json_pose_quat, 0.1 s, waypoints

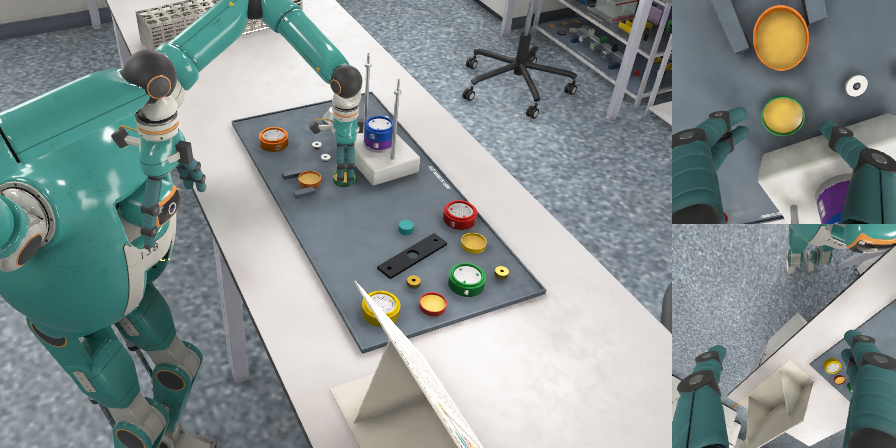R 319 -191 367, 0 0 -100, 1 100 0, 126, tips 0 -75 146, 12 74 147, -12 74 147. L 411 420 48, 0 0 -100, -34 94 0, 80, tips 0 49 145, 12 -48 147, -12 -48 147. Base. Camera 837 -962 1108, -23 72 -65, 95 32 1
{"right": {"position": [0.319, -0.191, 0.367], "rotation": [0.002, 0.003, 1.000, 0.000], "gripper": 0.126, "thumb": [0.000, -0.075, 0.146], "index": [0.012, 0.074, 0.147], "middle": [-0.012, 0.074, 0.147]}, "left": {"position": [0.411, 0.420, 0.048], "rotation": [0.001, -0.173, 0.985, 0.002], "gripper": 0.080, "thumb": [0.000, 0.049, 0.145], "index": [0.012, -0.048, 0.147], "middle": [-0.012, -0.048, 0.147]}, "base": [0.000, 0.000, 0.000]}

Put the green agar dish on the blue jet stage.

{"right": {"rotation": [0.000, 0.000, 1.000, 0.000]}, "left": {"position": [0.412, 0.420, 0.027], "rotation": [0.003, -0.172, 0.985, 0.002], "gripper": 0.073, "thumb": [0.000, 0.045, 0.145], "index": [0.012, -0.044, 0.147], "middle": [-0.012, -0.044, 0.147]}}
